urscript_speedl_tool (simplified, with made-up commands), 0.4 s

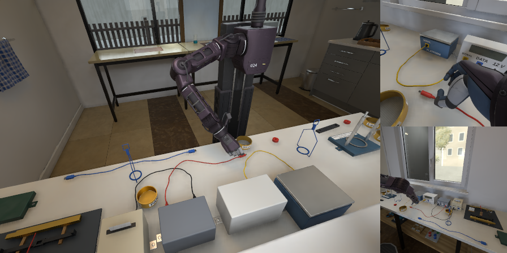R 204 557 574, 49 85 19, 36 1 -93, 13, tips 14 21 90, 14 58 91, 5 36 62, -8 34 55, -18 33 50. Base. Camera 616, -2 58 81, 100 4 0

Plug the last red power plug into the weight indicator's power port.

speedl(in_tool([0.003, -0.001, 0.015, 0.00, 0.00, 0.00]), a=5)
rq_move(213)
set_thumb([0.000, 0.000, 0.000])
set_index([0.000, 0.000, 0.000])
set_middle([0.000, 0.000, 0.000])
set_ring([0.000, 0.000, 0.000])
set_little([0.000, 0.000, 0.000])
set_base([0.000, 0.000, 0.000])
